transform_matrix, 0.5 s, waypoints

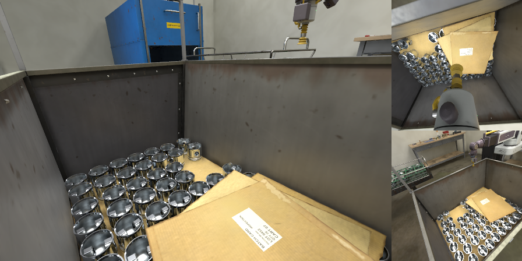R 9 -610 803, 0 0 -100, 0 100 0, 40. Camera 585 -363 783, -56 -73 -38, -78 62 -4
matrix: -1.000 0.000 -0.005 0.009 0.000 1.000 0.000 -0.610 0.005 0.000 -1.000 0.803; gripper: 0.040

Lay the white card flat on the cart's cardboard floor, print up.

matrix: -1.000 0.000 0.000 0.190 0.000 1.000 0.000 -0.604 0.000 0.000 -1.000 0.704
